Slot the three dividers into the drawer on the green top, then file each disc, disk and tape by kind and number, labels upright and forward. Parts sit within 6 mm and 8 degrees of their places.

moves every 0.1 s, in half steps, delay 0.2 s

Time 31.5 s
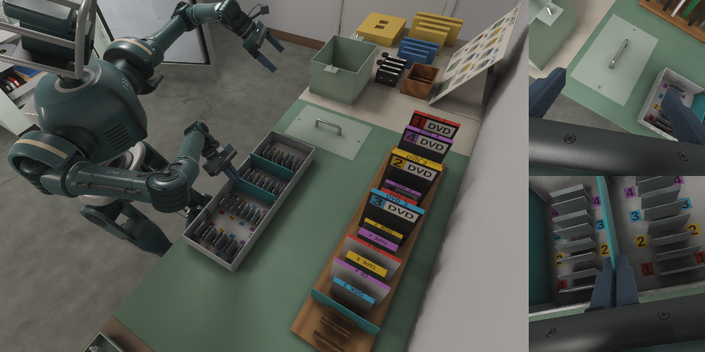C553 R465712402555576465446500416006e435646350 L500653488569571484477500403110e414640547

R498496502
R488484508
R479466513
R479444506e502458502 Le498500500
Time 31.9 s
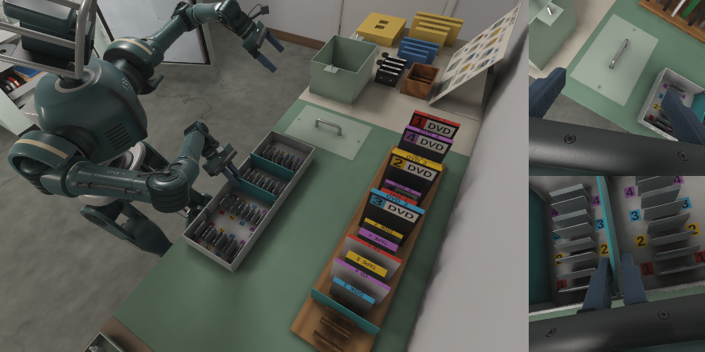C553 R465711402555576465446500416013e435646350 L500653488569571484477500403110e414640547

R485430491e497428493
R509434461e487430459
R535448431
R548464415
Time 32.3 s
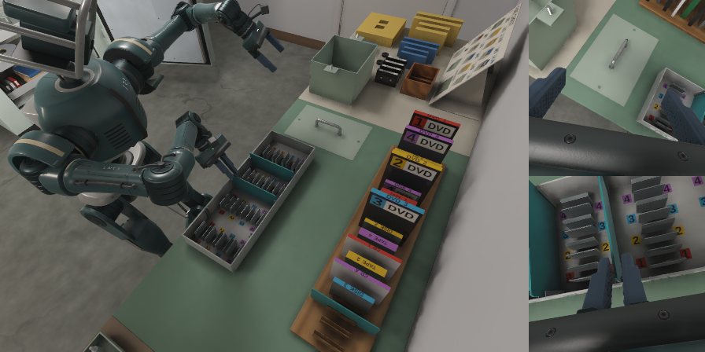C553 R461700402555576465446500416013e435636350 L500653488569571484477500403110e414640547

R550476413
R552486412
R552492412
R553500410
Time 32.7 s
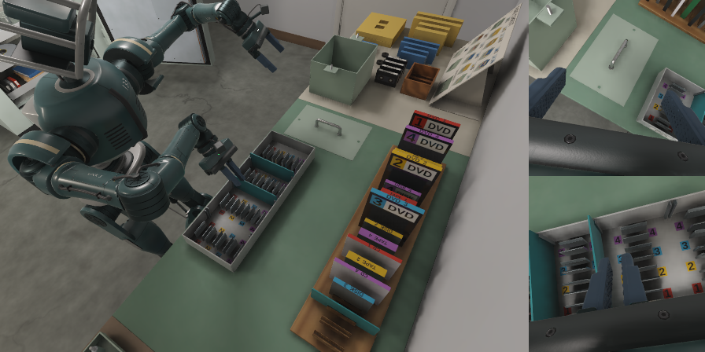C553 R470691385555576465446500416013e429629333 L500653488569571484477500403110e414640547

R551504409
R551508409
R551508409500502500500
R551508409
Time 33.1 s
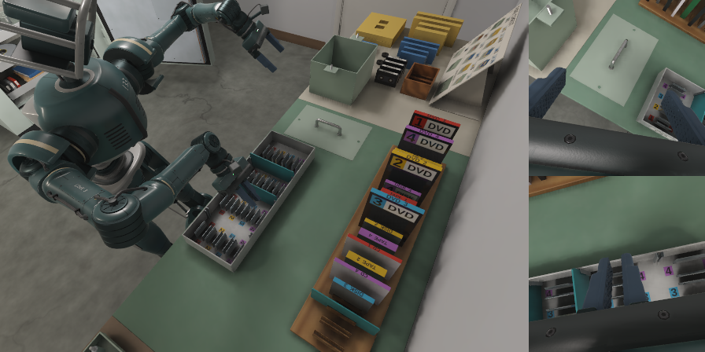C553 R482691366555576465446500416013e421629320 L500653488569571484477500403110e414640547

R552508412
R552508412
R550508411
R551508409
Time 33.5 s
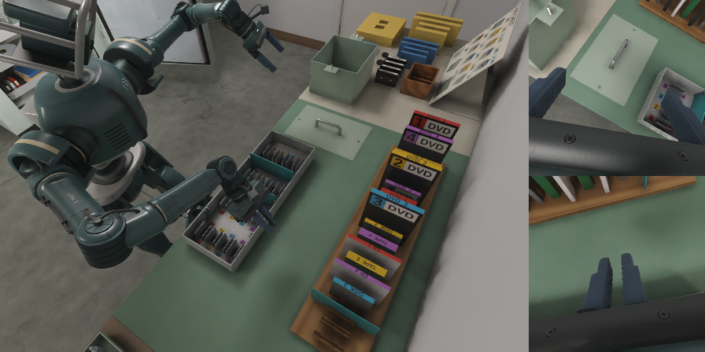C553 R494693346554576465445500416013e415632312 L500653488569571484477500403110e414640547

R550508411
R547508417
R544506424
R534504445
